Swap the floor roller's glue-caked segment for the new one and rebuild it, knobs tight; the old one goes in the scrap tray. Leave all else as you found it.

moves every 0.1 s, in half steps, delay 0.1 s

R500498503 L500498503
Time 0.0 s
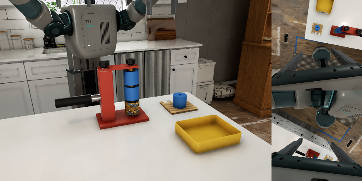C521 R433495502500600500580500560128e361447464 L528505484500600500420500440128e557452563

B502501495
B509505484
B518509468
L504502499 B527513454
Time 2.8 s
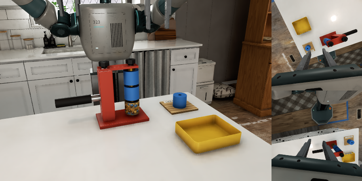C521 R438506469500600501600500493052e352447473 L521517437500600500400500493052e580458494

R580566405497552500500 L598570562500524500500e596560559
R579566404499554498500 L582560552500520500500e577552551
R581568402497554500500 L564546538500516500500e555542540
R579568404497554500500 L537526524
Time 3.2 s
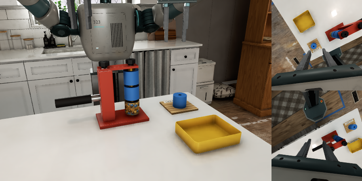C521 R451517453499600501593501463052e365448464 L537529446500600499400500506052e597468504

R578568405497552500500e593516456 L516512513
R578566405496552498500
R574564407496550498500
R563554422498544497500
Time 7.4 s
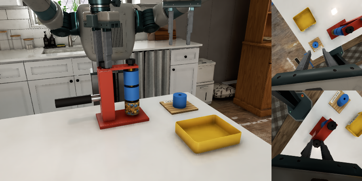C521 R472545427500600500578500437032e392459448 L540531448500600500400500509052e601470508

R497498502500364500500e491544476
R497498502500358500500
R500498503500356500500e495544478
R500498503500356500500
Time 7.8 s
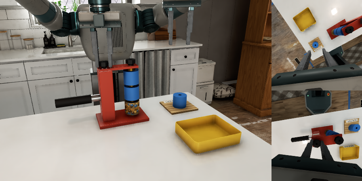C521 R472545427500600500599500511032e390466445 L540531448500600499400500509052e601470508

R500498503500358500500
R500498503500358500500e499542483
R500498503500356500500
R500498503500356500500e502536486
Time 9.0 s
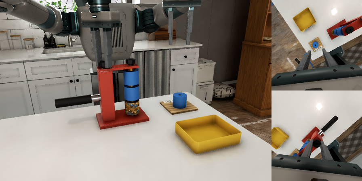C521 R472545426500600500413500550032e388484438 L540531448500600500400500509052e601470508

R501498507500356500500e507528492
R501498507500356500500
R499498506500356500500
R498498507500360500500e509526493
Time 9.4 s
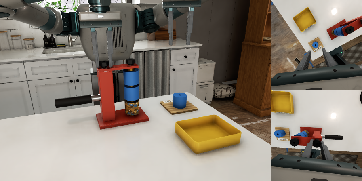C521 R472545426500600500405500469032e388488436 L540531448500600500400500509052e601470508

R498498507500372500500
R498498507500394500500
R498498507500430500500
hold
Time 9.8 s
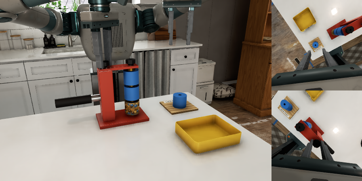C521 R472545426500600500448500415032e389492435 L540531448500600500400500509052e601470508

hold
R497498505500496500500
hold
hold
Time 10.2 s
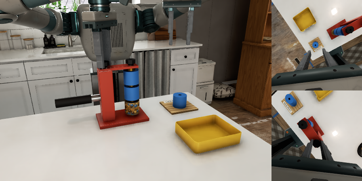C521 R472545426500600500457500410032e389493435 L540531448500600500400500509052e601470508

hold
R497498502
hold
hold
hold
R497498502500500500500
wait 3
R498498504500508500514
R497498505500520500500
R497498505500560500500
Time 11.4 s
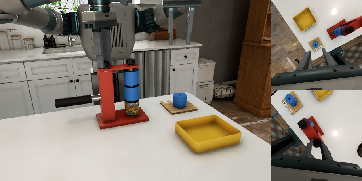C521 R472545426500600500456500410040e389494435 L540531448500600500400500509052e601470508

R498498504500598500500
R500498503500628500500e501478504
R498498501500638500500
R498498501498642501500
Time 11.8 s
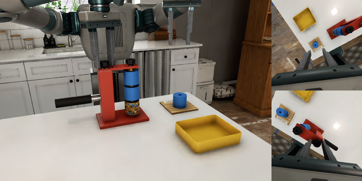C521 R472545427500600500420500440046e389492435 L540531448500600500400500509052e601470508

R497498502500644500500e499478506
R498498501500644500500
R497496502499644498500e499472508
R498498501500644500500
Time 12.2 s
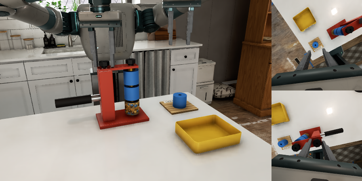C521 R472545427500600500402500518046e388487437 L540531448500600500400500509052e601470508

R497496502500644500500e502470509
R498498504500642500500
R498498501500642500500e502470509
R500500503500642500500
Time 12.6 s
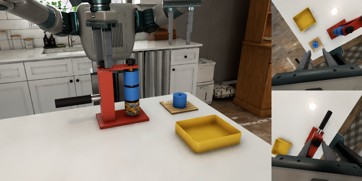C521 R472544427500600500448500585046e388482438 L540531448500600500400500509052e601470508

R498498501500644500500e503468510
R497498502500644500500
R497496502500644500500
R498498504500644500500e506466513
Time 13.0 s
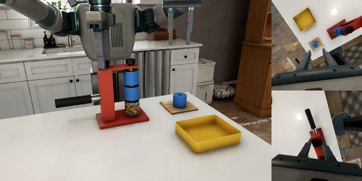C521 R472545427500600500528500596046e388477440 L540531448500600500400500509052e601470508

R498498501500644500500
R498498501500644500500
R498498501500642500500e508462517
R497498502500642500500
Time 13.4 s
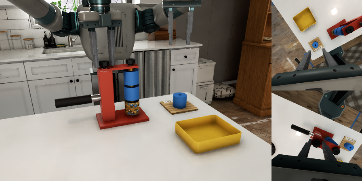C521 R472545427500600500590500543046e389471442 L540531448500600500400500509052e601470508

R497498502499644498500
R497498502499644498500e513460520
R498498501500644500500
R498498501500642500500
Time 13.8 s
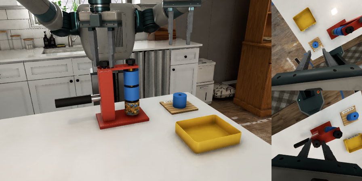C521 R472545427500600500592500462046e390464446 L540531448500600500400500509052e601470508

R498498501500634500500e520460522
R498496501500596500500
R497498502500552500500
hold
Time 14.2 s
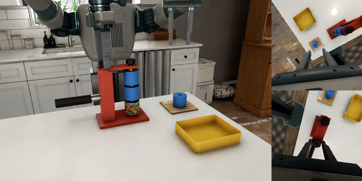C521 R472545427500600500541500409046e393456450 L540531448500600500400500509052e601470508

hold
R498498501
hold
R500498503499496498460
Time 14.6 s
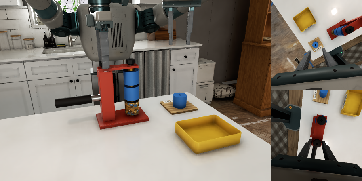C521 R472545427500600500533500406046e393456450 L540531448500600500400500509052e601470508

R498498504499490498460
R497498502500464500460
R497498502500422500490
R497498502500386500490e490542475
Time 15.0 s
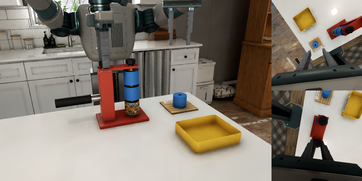C521 R472545426500600500544500410032e393456450 L540531448500600500400500509052e601470508

R497498502500364500490
R497498502500358500500
R497498502500358500500e491546476
R498498501500358500500
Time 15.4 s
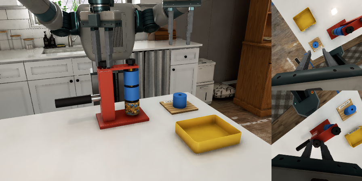C521 R472545427500600500597500476032e389465445 L540531448500600499400500509052e601470508

R498498501500356500500
R498498501500356500500e499542480
R500498503500356500500
R500498503500356500500
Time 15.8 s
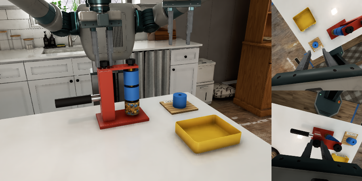C521 R472545427500600500588500547032e388471443 L540531448500600499400500509052e601470508

R500498503500356500500e503538485
R501498502500356500500
R501498502500356500500
R502498503500356500500e506534488
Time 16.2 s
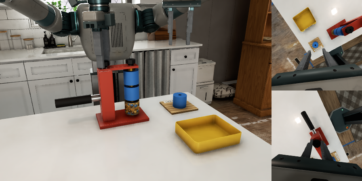C521 R472544426500600500524500597032e388477440 L540531448500600500400500509052e601470508

R501498504500356500500
R501498504500356500500
R501498504500356500500e507530489
R501498504500356500500
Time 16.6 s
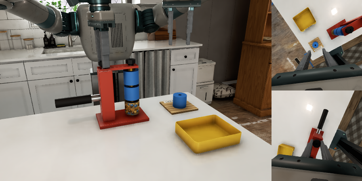C521 R472544426500600500444500583032e388482438 L540531448500600500400500509052e601470508

R501498504500356500500
R501498504500358500500e508530491
R501498504500356500500
R501498504500356500500
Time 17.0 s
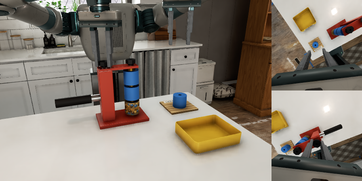C521 R472544426500600500401500515032e388487437 L540531448500600500400500509052e601470508

R499498506500356500500e505524493
R499498506500356500500
R499498506500356500500
R499498506500382500500
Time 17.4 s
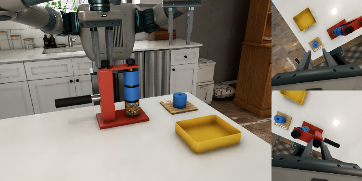C521 R472544426500600500423500436032e389491436 L540531448500600500400500509052e601470508

R498498504500426500500
hold
hold
hold
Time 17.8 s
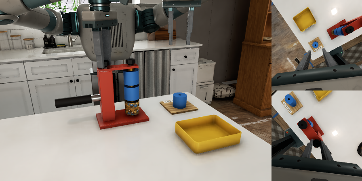C521 R472544426500600500456500410032e390494435 L540531448500600500400500509052e601470508

hold
R498498504500508500514
R498498504500520500500
R498498504500558500500e500488503
R498498501500598500500
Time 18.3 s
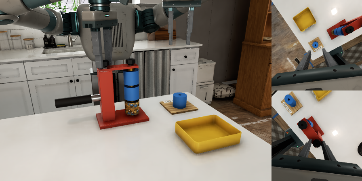C521 R472544426500600500453500412046e390494435 L540531448500600500400500509052e601470508

R498498501500628500500
R497498502500640500500e497476505
R497498502500642500500
R497498502499642498500
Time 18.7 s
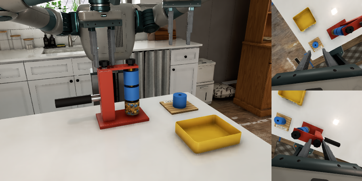C521 R472544426500600500410500457046e389491436 L540531448500600500400500509052e601470508

R498498504500644500500e498474507
R500498503500644500500
R498498501500644500500
R498498501500644500500e502470509
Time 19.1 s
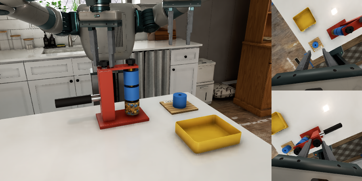C521 R472544427500600500408500538046e388486437 L540531448500600500400500509052e601470508

R497498502500644500500
R497496502500644500500
R497498502500642500500
R498498501500642500500e505472509
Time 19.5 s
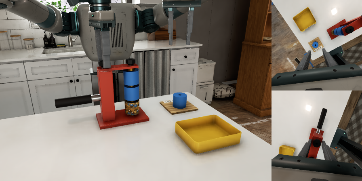C521 R472544427500600500467500594046e388481439 L540531448500600500400500509052e601470508

R498498501500642500500
R500498503500644500500e506464513
R498498504500644500500
R497498502500644500500
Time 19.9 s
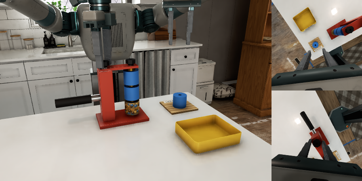C521 R472544427500600500548500588046e388476440 L540531448500600500400500509052e601470508

R497498502500644500500e507464515
R497498502500644500500
R498498501500644500500
R498498501499642498500e511462517
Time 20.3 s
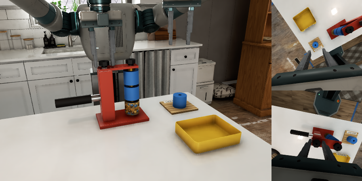C521 R472544427500600500597500523046e389469443 L540531448500600500400500509052e601470508

R498496501499642498500
R497498502500642500500e515456522
R498498504500644500500
R498498501500636500500
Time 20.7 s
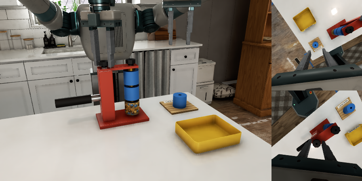C521 R472544427500600500583500444046e390462447 L540531448500600500400500509052e601470508

R498498501499596498500
R497498502499552498500
hold
hold
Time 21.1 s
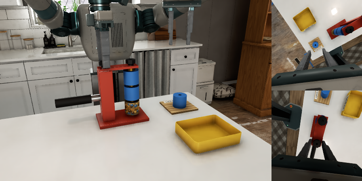C521 R472544427500600500535500406046e392457450 L540531448500600500400500509052e601470508

hold
hold
R498498501500492500460
R498498501500480500460
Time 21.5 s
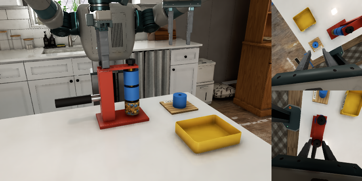C521 R472544427500600500533500406046e392456450 L540531448500600500400500509052e601470508

R498498501500442500460e500520487
R498498504500402500490
R498498504501372502490
R498498504501360502490e493548475
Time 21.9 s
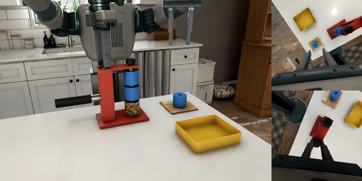C521 R472544426500600500565500424032e391459448 L540531448500600500400500509052e601470508

R498498504501358502500
R498498504501358502500
R500498503500358500500e498544478
R500498503500356500500
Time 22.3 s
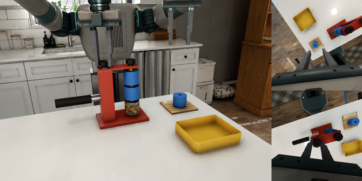C521 R472544427500600500600500496032e389467445 L540531448500600500400500509052e601470508

R500498503498356501500
R500498503498356501500e501540482 L500498503
R500498503498356501500
R500498503498356501500e504534486
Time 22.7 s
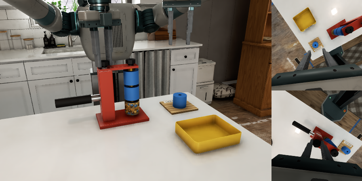C521 R472544426500600500570500572032e388473441 L540531448500600500400500509052e601470508

R500498503498356501500
R500498503500356500500
R500498503500356500500e506532488
R501498504500356500500
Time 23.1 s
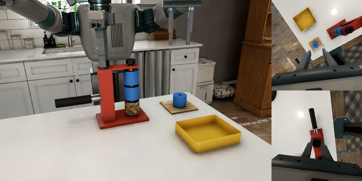C521 R472544426500600500493500600032e388479439 L540531448500600500400500509052e601470508

R501498504500356500500
R501498504500356500500e507532489
R501498504500356500500
R501498504500356500500
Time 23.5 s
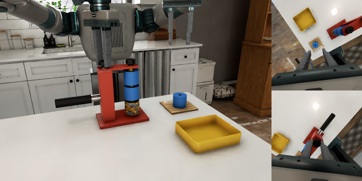C521 R472544426500600500421500562032e388484438 L540531448500600500400500509052e601470508

R501498504500356500500e508530491
R501498504500356500500
R501498504500356500500
R501498504500356500500e505526493
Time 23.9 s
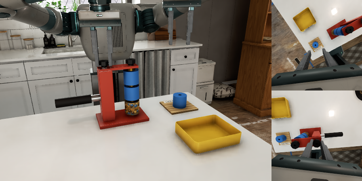C521 R472544426500600500401500483032e389489436 L540531448500600500400500509052e601470508

R500498503500358500500
R500498503500366500500
R498498504500404500500
R498498504500448500500
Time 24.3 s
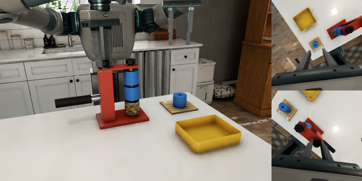C521 R472544426500600500444500417032e389493435 L540531448500600500400500509052e601470508

R500498503500480500500
hold
hold
hold
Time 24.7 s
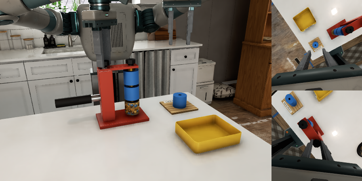C521 R472544426500600500457500410032e390495435 L540531448500600500400500509052e601470508

R498498504500508500513
R498498504500520500500e501492502
R498498501500558500500
R498498501500598500500
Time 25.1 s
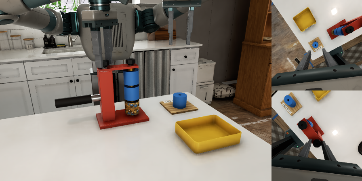C521 R472544427500600500450500413045e390494435 L540531448500600500400500509052e601470508

R497498502500628500500e498480504
R497498502500638500500
R497498502500642500500
R498500501499644498500e498476507
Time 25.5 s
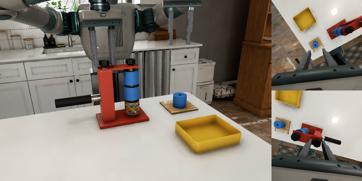C521 R472544426500600500406500467045e389491436 L540531448500600500400500509052e601470508

R498498501499644498500
R497496502500644500500
R497498502500642500500e501474507
R498498501500644500500
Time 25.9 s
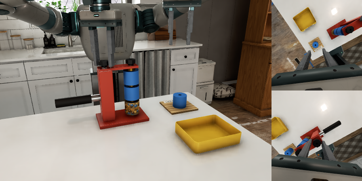C521 R472544426500600500412500548045e388487437 L540531448500600500400500509052e601470508

R498498504500644500500
R498498504500644500500e502470509
R497498502500642500500
R498498501500642500500
